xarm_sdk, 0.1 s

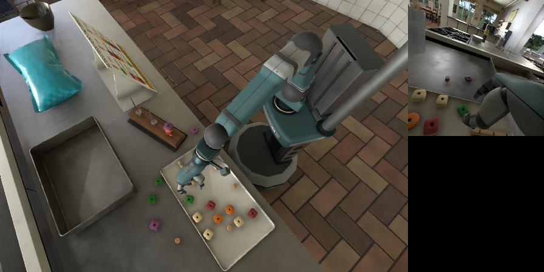R 599 326 96, -2 34 -94, 100 7 0, 26, tips 15 18 124, 15 75 126, 6 43 74. Camera 583 477 810, -9 -43 -90, -97 23 -1
arm.set_servo_cartesian([599.5, 325.9, 96.1, 179.9, -19.8, 94.2])
arm.set_gripper_position(227)
arm.move_thumb(15.3, 18.5, 124.5)
arm.move_index(15.4, 75.0, 125.6)
arm.move_middle(6.2, 43.3, 73.7)

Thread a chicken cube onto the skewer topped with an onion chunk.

arm.set_servo_cartesian([591.6, 374.8, 76.8, 179.9, -20.2, 98.0])
arm.move_thumb(15.0, 17.8, 124.5)
arm.move_index(15.4, 75.7, 125.6)
arm.move_middle(6.2, 43.7, 73.2)
